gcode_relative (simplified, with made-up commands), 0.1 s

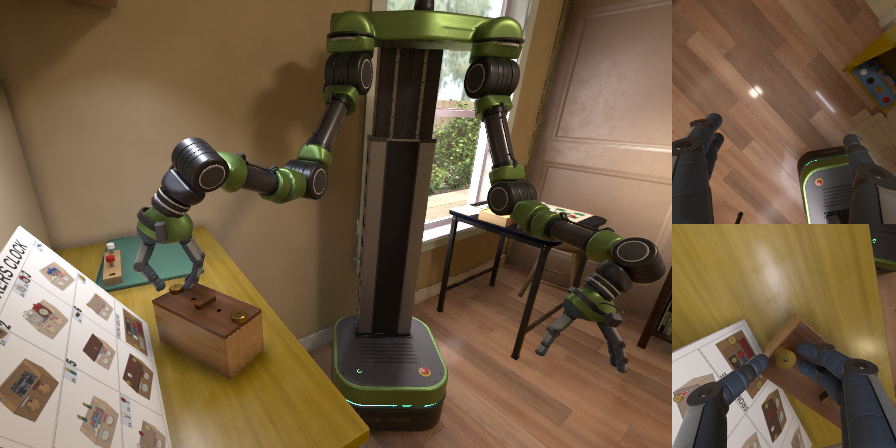R 614 -569 934, 0 0 -100, -27 96 0, 32, tips 0 -25 146, 12 23 147, -12 23 147. L 613 282 767, 22 -6 -97, -25 -97 0, 126, tips 0 75 145, 12 -74 147, -12 -74 147. Base. Camera 1159 -274 1258, -94 2 -34, 1 100 3

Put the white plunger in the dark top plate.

T1 G91 G1 X-4.2 Y-4.8 Z10.9 A-1.4 B-1.9 C-0.4 S28.6
